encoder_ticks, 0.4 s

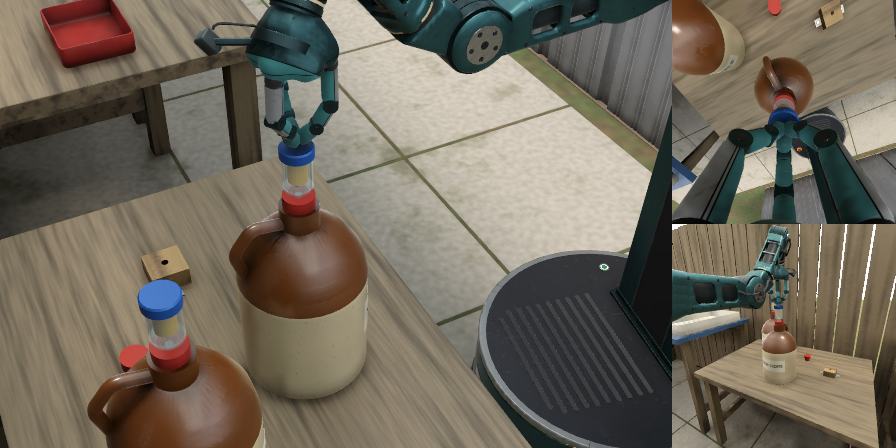R joints -11 80 61 22 -105 159, 655 154 395, 1 0 -100, -71 -71 0, 0, tips 0 -6 153, 6 3 153, -6 4 152. Torso joints 437. Base. Camera 832 992 1016, -19 -72 -67, -96 26 -1
1920,2954,2747,2295,855,3852,0,0,-6,153,6,3,153,-6,4,152,437,0,0,2048

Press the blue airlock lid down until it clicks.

1897,2929,2893,2316,829,3870,56,0,-37,153,32,18,152,-31,18,153,438,0,0,2048
